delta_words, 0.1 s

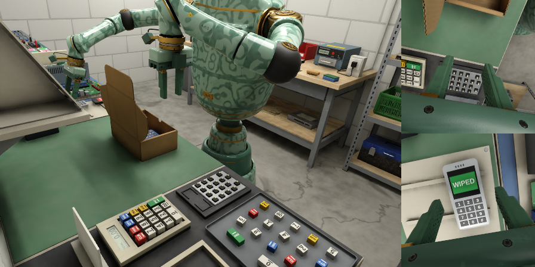R -534 434 1116, -22 95 -20, -68 -1 74, 70. L -68 264 728, -1 100 1, 75 0 66, 40. Base. Camera 504, 3 47 88, 100 -5 0

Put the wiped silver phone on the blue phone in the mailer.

R right 2 down 14 near 1 ccw 1 L right 0 B500500500
